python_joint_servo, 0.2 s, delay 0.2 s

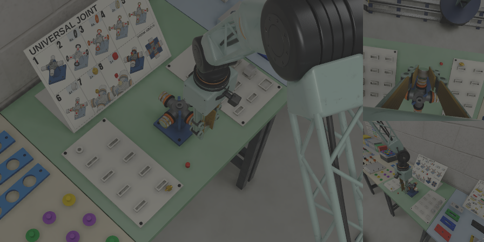R joints 28 45 104 0 31 -28, 713 -359 105, 0 0 -100, 0 100 0, 36. Torso joints 166. Base. Camera 293 255 1359, 33 -40 -86, -74 -68 3
arm.servo_j([0.485, 0.784, 1.814, 0.002, 0.546, -0.484])
arm.gripper.move(0.036)
torso.move(0.166)
base.move(0.000, 0.000, 0.000)

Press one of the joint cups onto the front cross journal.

arm.servo_j([0.477, 0.794, 1.783, 0.001, 0.566, -0.474])
arm.gripper.move(0.026)
